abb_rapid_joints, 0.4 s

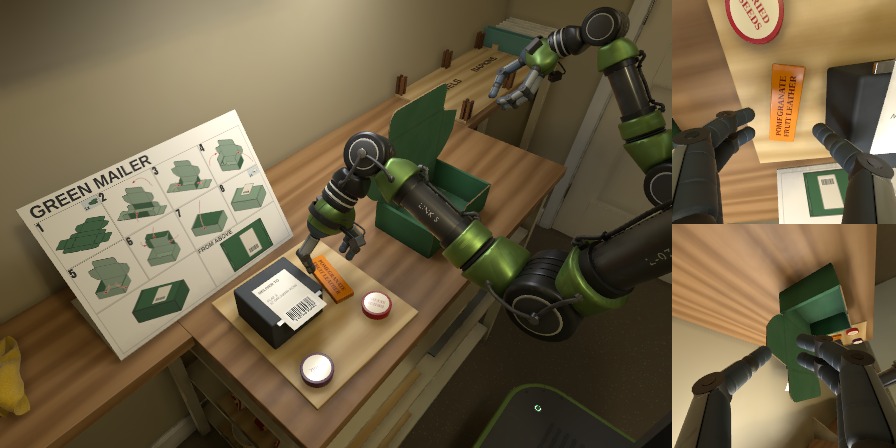R joints 18 7 127 21 -82 -144, 558 -240 228, 34 57 -74, -86 52 0, 27, tips 0 -23 145, 12 22 146, -12 21 146. L joints 1 18 93 -37 -93 -113, 600 295 73, 7 -2 -100, 26 97 0, 63, tips 0 41 145, 12 -40 147, -12 -40 147. Torso joints 662. Base. Camera 191 731 720, 49 -54 -68, -74 -67 1
T_ROB_R: MoveAbsJ [18.0,6.7,127.0,21.0,-81.7,-144.0], vmax, fine, tool0;
T_ROB_R: g_MoveTo 27.0;
T_ROB_R: Set_thumb [0.0,-22.5,145.0];
T_ROB_R: Set_index [11.5,21.7,146.4];
T_ROB_R: Set_middle [-11.5,21.4,146.1];
T_ROB_L: MoveAbsJ [1.1,17.9,93.1,-37.2,-93.4,-112.9], vmax, fine, tool0;
T_ROB_L: g_MoveTo 63.2;
T_ROB_L: Set_thumb [0.0,40.6,145.5];
T_ROB_L: Set_index [11.5,-39.9,146.7];
T_ROB_L: Set_middle [-11.5,-39.6,146.7];
Set_torso [662.3];
Set_base [0.0,0.0,0.0];

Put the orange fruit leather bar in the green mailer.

T_ROB_R: Set_thumb [0.0,-23.1,145.1];
T_ROB_R: Set_index [11.5,21.8,146.4];
T_ROB_R: Set_middle [-11.5,21.5,146.1];
T_ROB_L: MoveAbsJ [0.8,16.6,86.8,-37.2,-87.2,-108.5], vmax, fine, tool0;
T_ROB_L: g_MoveTo 55.3;
T_ROB_L: Set_thumb [0.0,34.9,145.4];
T_ROB_L: Set_index [11.5,-35.7,146.6];
T_ROB_L: Set_middle [-11.5,-35.4,146.6];
Set_base [0.1,0.0,0.0];
